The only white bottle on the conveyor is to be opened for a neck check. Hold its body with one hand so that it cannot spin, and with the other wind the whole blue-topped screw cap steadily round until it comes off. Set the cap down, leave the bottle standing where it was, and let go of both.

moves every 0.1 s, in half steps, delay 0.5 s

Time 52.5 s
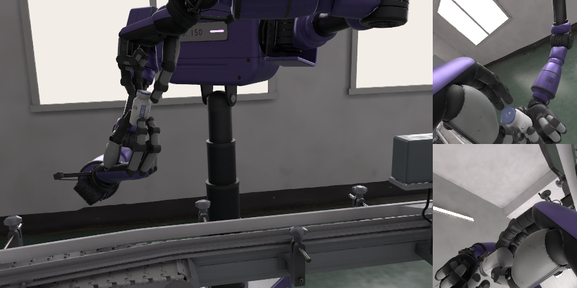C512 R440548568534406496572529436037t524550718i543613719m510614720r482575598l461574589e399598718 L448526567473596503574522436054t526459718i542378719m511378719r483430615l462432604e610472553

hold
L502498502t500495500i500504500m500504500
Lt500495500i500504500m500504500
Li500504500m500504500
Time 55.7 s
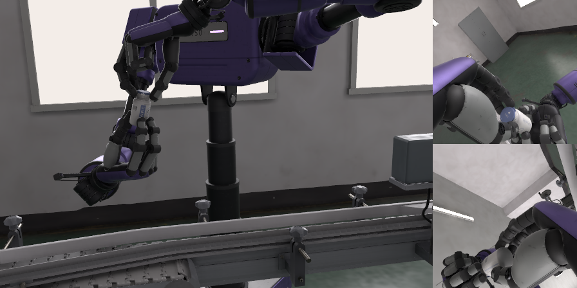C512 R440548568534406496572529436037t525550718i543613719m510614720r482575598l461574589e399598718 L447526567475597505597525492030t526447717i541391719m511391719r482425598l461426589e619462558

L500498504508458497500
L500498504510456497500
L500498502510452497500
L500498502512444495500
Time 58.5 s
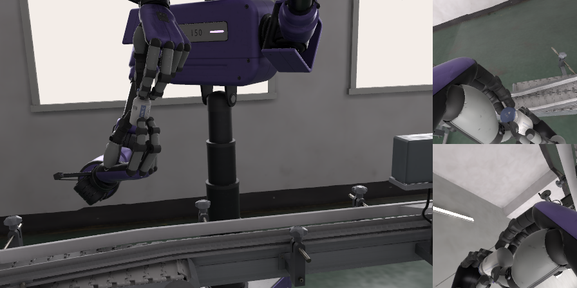C512 R440548568534406496572529436037t525550718i543613719m510614720r482575598l461574589e398598718 L448525567474597503445483582029t526448717i542393719m511392719r482425598l461426589e561431560

hold
hold
L501496506500502500500
L508484503500508500500
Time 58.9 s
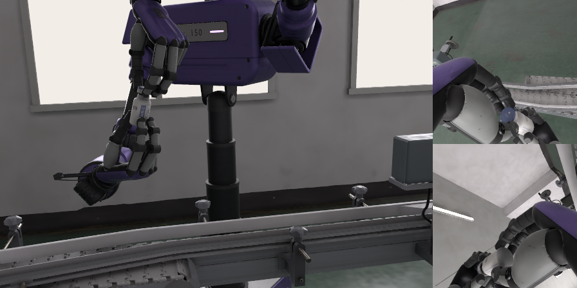C512 R440548568534406496572529436037t524550718i543613719m510614720r482575598l461574589e399598718 L448523567474597503427478564029t526447717i542393719m511392719r482425598l461426589e557422565

L518466496498518498500
L533462489498530496500
L544478482498540496500
L550498476498546496500e568530476
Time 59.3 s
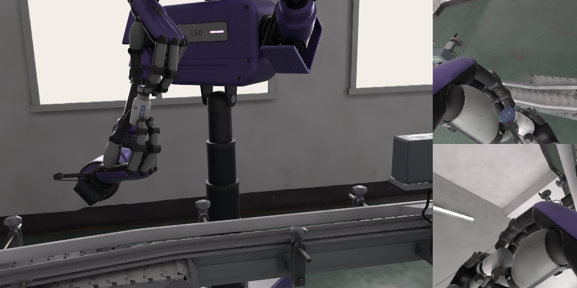C512 R440548568534406496572529436037t524550718i543613719m510614720r482575598l461574589e399598718 L448522566475597503425478562029t526447717i542393719m511392719r482425598l461426589e556419568

L557510471498548496500e578536477
L561514471496550496500e586544478
L563514471496550496500e588550480
L563512471494550497500e590552486
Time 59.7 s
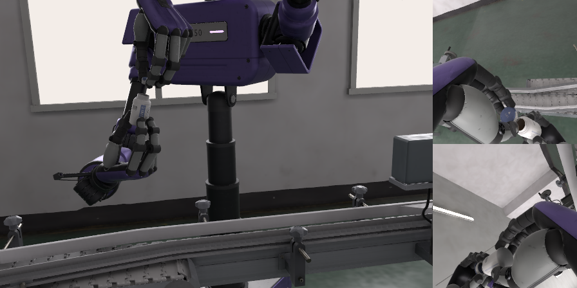C512 R440548568534406496572529436037t524550718i543613719m510614720r482575598l461574589e399598718 L453516565478597507437481575029t526447717i542393719m511392719r482425598l461426589e562418567

L561512471494550497500e593556490
L561514471494548497500e593562494
L561512471494548499500e592566500
L561514473494548499500e594570504
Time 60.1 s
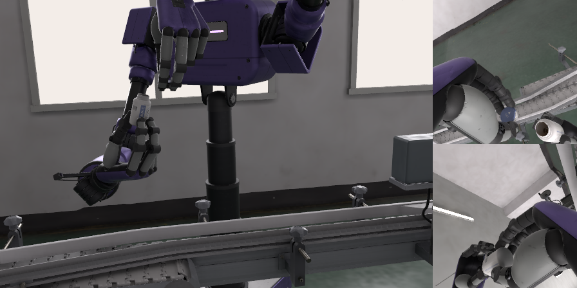C512 R440548568534406496572529436037t524550718i543613719m510614720r482575598l461574589e399598718 L465519558486598513470483594029t526447717i542393719m511392719r482425598l461426589e583424564

L560518475492550501500e589570512
L556522477492550501500t503479494
L552524479494548501500
L548526480496548504500
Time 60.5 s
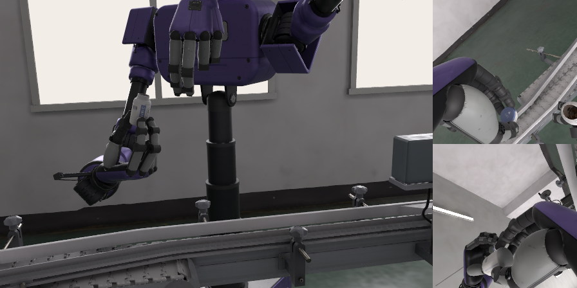C512 R440548568534406496572529436037t524550718i543613719m510614720r482575598l461574589e399598718 L479522551494599514509487599029t526447717i542393719m511392719r482425598l461426589e607435563

L548532482496550504500
L546534482493550505500
L542538484495548506500
L542554484497542506500
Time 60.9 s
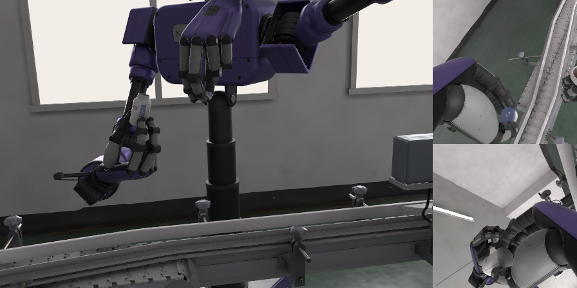C512 R440548568534406496572529436037t524550718i543613719m510614720r482575598l461574589e399598718 L491527545501600510547491588029t526447717i542392719m511392719r482425598l461426589e630450567

L546578482497532506500e528540519
L546600482497522506500
L537612485500516504500
L525620492500514504500
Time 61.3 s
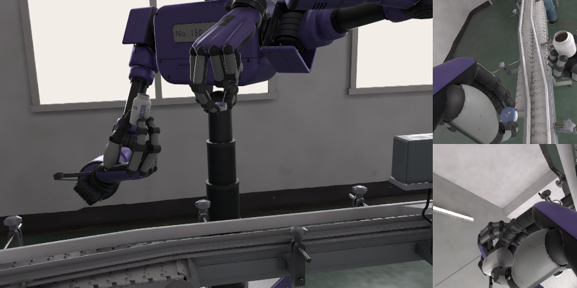C512 R440548568534406496572529436037t524550718i543613719m510614720r482575598l461574589e398598718 L501534540503600505578494562029t527447717i542392719m511392719r482425598l461426589e647466573

L512622497498512504500
L508624503498512504500
L504624504498514504500e469506469
L504620502496514504500e463504465
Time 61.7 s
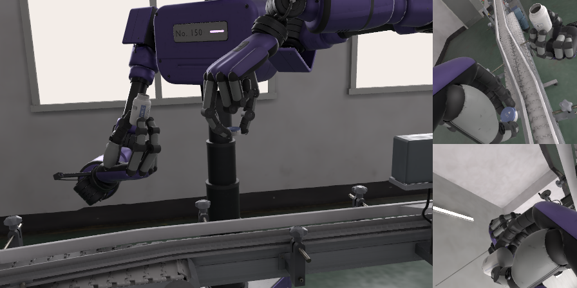C512 R440548568534406496572529436037t524550718i543613719m510614720r482575598l461574589e398598718 L508549536503600502591497542029t527447717i542392719m511392719r482425598l461426589e657477580

L504616502496512504500e459506462
L504606504497510506500e457508462
L504594504497506506500e455508462
Re500486476 L502580504498504504500e459516464
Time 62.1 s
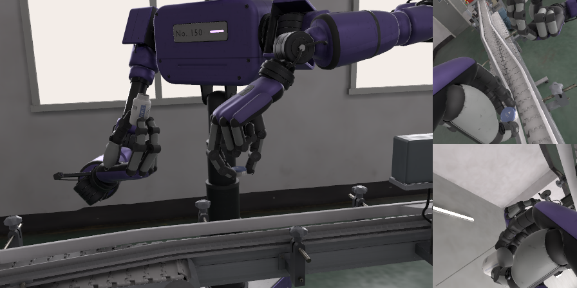C512 R440548568534406496572529436037t524550718i543613719m510614720r482575598l461574589e398598718 L511579535502600502596497529029t527447717i542392719m511392719r482425598l461426589e658483581

L502568504e462524471
L502554504e468526475
L502542504e474526480
L502526504
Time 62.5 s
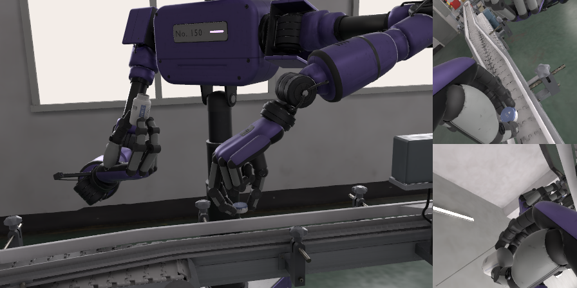C512 R440548568534406496572529436037t524550718i543613719m510614720r482575598l461574589e398598718 L512601535502600501598498519029t527447717i542392719m511392719r482425598l461426589e653485576

L500512504
hold
hold
L502498502498500502500
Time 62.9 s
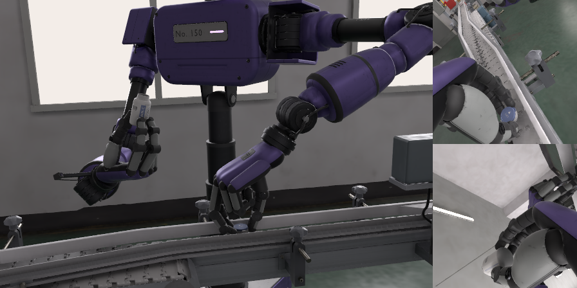C512 R440548568534406496572529436037t524550718i543613719m510614720r482575598l461574589e398598718 L512618535502600501599498517029t527447717i542392719m511392719r482425598l461426589e649489573

hold
hold
L502500504
L502504504
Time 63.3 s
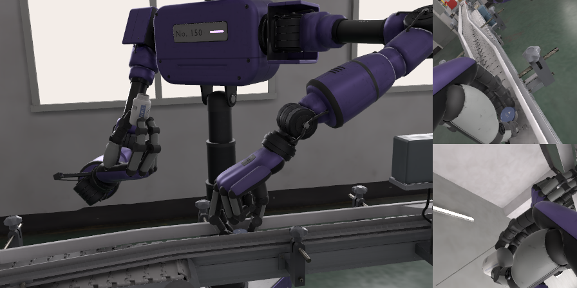C512 R440548568534406496572529436037t524550718i543613719m510614720r482575598l461574589e399598718 L511620535501600500598499517029t527447717i542392719m511392719r482425598l461426589e649491572

L502508502
L502510502
L500508502
L500508504
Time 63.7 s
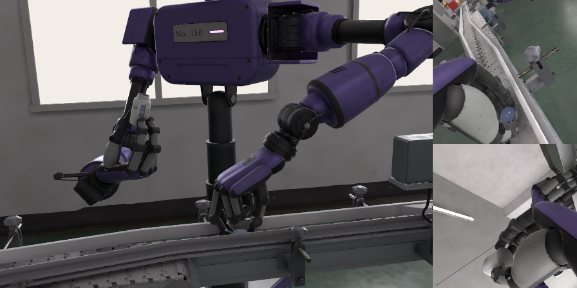C512 R440548568534406496572529436037t524550718i543613719m510614720r482575598l461574589e399598718 L512620534500600500598500517029t527447717i542392719m511392719r482425598l461426589e649492573

R502496504 L502498504
hold
R502498502
hold
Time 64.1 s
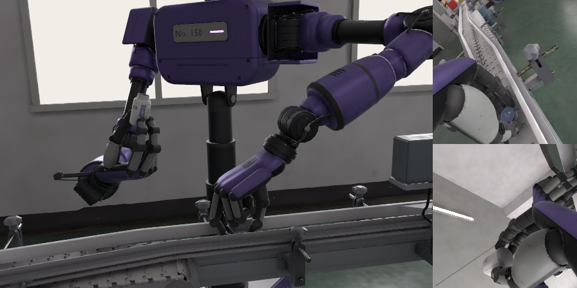C512 R440548568534406496572529436037t524550718i543613719m510614720r482575598l461574589e399598718 L512622534500600500598500517029t527447717i542392719m511392719r482425598l461426589e649492572

hold
hold
Lt501488497i498506498m500505497
Lt500499500i500501500m500501500l500500501
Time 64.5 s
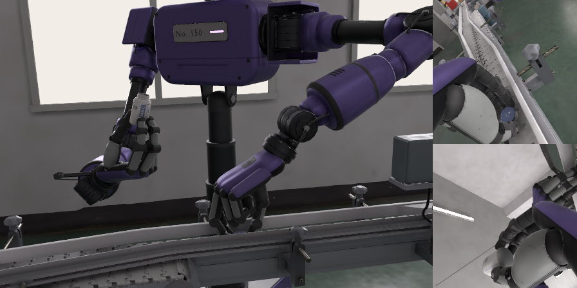C512 R440548568534406496572529436037t524550718i543613719m510614720r482575598l461574589e399598718 L512622534500600500598500517029t527447717i542392719m511392719r482425598l461426589e649492572

Lt500501500i500499500m500499500l500500501
Lt500502500i500498500m500497500l501500500
Lt500503500i500496500m500496500l501500500
Lt500507500i500491500m500492500r500501503l501501502
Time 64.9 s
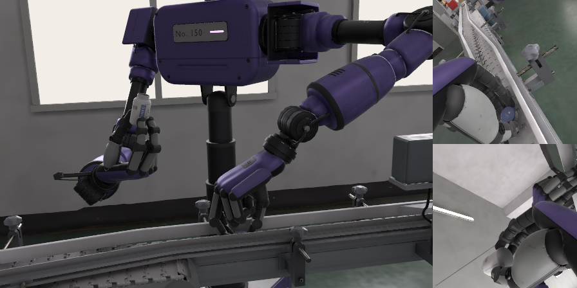C512 R440548568534406496572529436037t524550718i543613719m510614720r482575598l461574589e399598718 L512622534500600500598500517029t527447717i542392719m511392719r482425598l461426589e649492572

Lt500516500i500484500m500485500r500503507l501501505
Lt500520500i499485500m500485500r500502506l502504509
Lt500517499r500502510l501502505
Lt500505500r500500507l502504506
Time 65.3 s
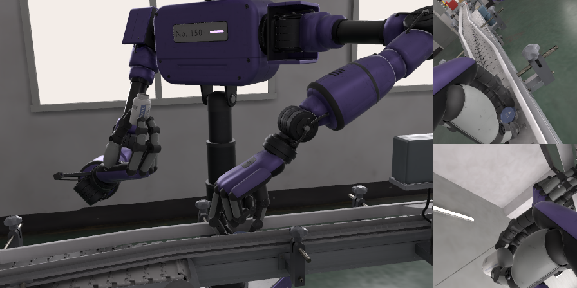C512 R440548568534406496572529436037t524550718i543613719m510614720r482575598l461574589e399598718 L512622534500600500598500517034t527450718i542390720m511389719r482425598l461426589e649492572

Lt500495500r500499506l502502505
Lr500500504l501502505
L502486504t500495500l501500503
L502458504r500501502l500499502
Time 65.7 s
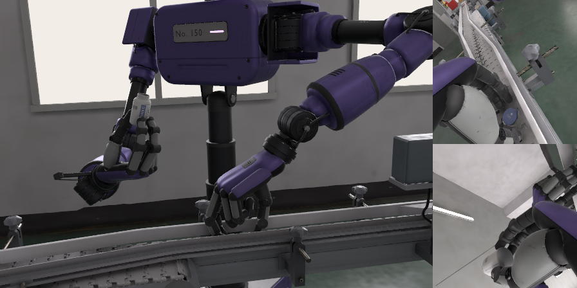C512 R440548568534406496572529436037t524550718i543613719m510614720r482575598l461574589e399598718 L512622534500600500598500517069t526468718i542373720m511373719r482428605l462430596e649492572

L502428502500500502500r500501502
L502404502502502504500
L502392502502502502500
L500384504502502502500l501500500
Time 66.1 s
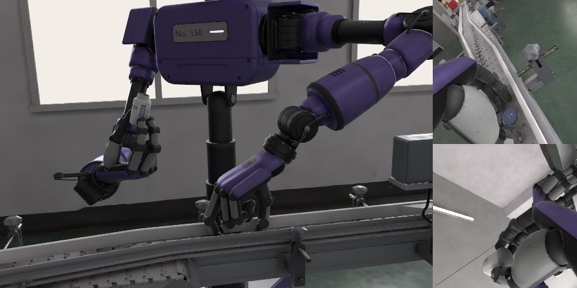C512 R440548568534406496572529436037t524550718i543613719m510614720r482575598l461574589e399598718 L512622535500600500598500517068t527466717i541371720m511371719r482428613l462432603e649492572

Re498488478 L498380504502502502500e494478495
L495378506504504502500
L493378505504504502500
L489380509
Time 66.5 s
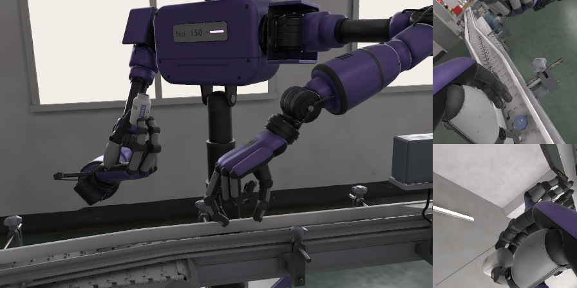C512 R440548568534406496572529436037t524550718i543613719m510614720r482575598l461574589e399598718 L512609534498600499598503517067t527465717i541371720m511371719r483429615l462431604e655490577

L485380511504502502500
L481380512504504502500
L474382516502504504500e461468464
L468384521502504504500e457462460
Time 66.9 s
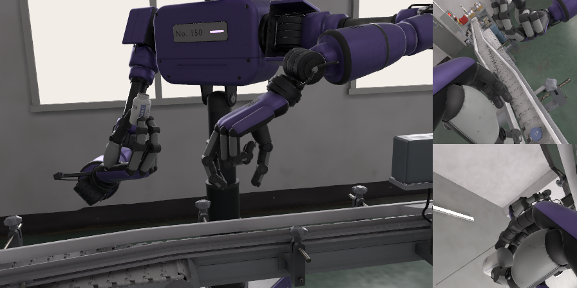C512 R440548568534406496572528436037t524550718i543613719m510614720r482575598l461574589e398598718 L511583535494600498599506516067t527465717i541371720m511371719r483429615l463431604e661488583

L459388526503504506500
L449394534503506508500
L436406538503508510500
L422420545501508512500
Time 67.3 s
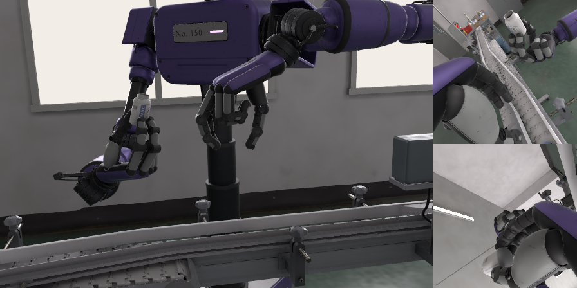C512 R440548568534406496572529436037t524550718i543613719m510614720r482575598l461574589e398598718 L507554537491600499599509513067t527465717i541371720m511371719r483429615l463431604e662485585

L411440550501506514500e432458448
L405458556503506514500
L402466560503506514500
L400472559501506516500
